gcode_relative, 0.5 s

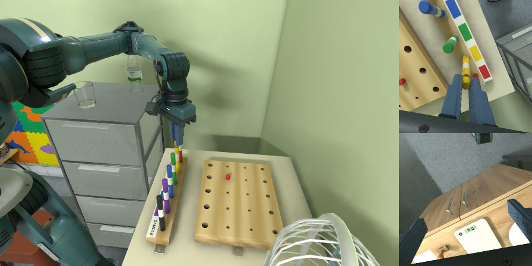R 306 -295 312, 0 0 -100, 0 100 0, 110. L 312 366 115, 0 0 -100, -92 40 0, 11. Base. Camera 568 -106 483, -31 78 -54, 93 38 2

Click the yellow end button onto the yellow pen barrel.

T2 G91 G1 X0.0 Y0.1 Z-9.4 A0.0 B0.0 C0.0 S0.0
